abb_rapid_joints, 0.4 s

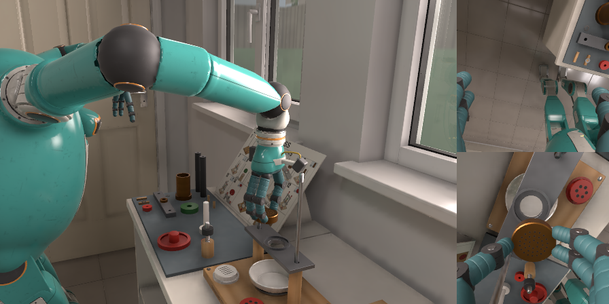R joints 78 104 -82 97 -75 73 -10, 388 -527 192, -1 1 -100, -95 -32 0, 40, tips 0 -29 145, 12 28 147, -12 28 146. L joints 86 80 -55 127 -75 96 -22, 358 234 287, 0 0 -100, 0 -100 0, 126, tips 0 75 145, 12 -74 147, -12 -74 147. Torso joints 472. Base. Camera -101 -1084 521, 55 79 -27, 82 -57 1
T_ROB_R: MoveAbsJ [78.3,103.8,-81.9,96.8,-75.2,73.1,-9.7], vmax, fine, tool0;
T_ROB_R: g_MoveTo 40.3;
T_ROB_R: Set_thumb [0.0,-29.4,145.2];
T_ROB_R: Set_index [11.5,28.0,146.7];
T_ROB_R: Set_middle [-11.5,28.0,146.4];
T_ROB_L: MoveAbsJ [86.2,80.0,-55.2,126.8,-75.2,95.5,-21.6], vmax, fine, tool0;
T_ROB_L: g_MoveTo 126.1;
T_ROB_L: Set_thumb [0.0,75.1,145.4];
T_ROB_L: Set_index [11.5,-74.1,146.5];
T_ROB_L: Set_middle [-11.5,-74.1,146.5];
Set_torso [471.8];
Set_base [0.0,0.0,0.0];

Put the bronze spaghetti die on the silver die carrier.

T_ROB_R: MoveAbsJ [80.3,102.6,-88.3,98.3,-76.4,68.5,-7.9], vmax, fine, tool0;
T_ROB_R: g_MoveTo 25.5;
T_ROB_R: Set_thumb [0.0,-17.4,142.2];
T_ROB_R: Set_index [11.5,17.4,144.4];
T_ROB_R: Set_middle [-11.5,19.0,144.6];
T_ROB_L: MoveAbsJ [85.6,79.8,-55.6,126.6,-75.6,95.3,-21.8], vmax, fine, tool0;
Set_torso [473.8];
Set_base [0.0,-0.1,0.0];
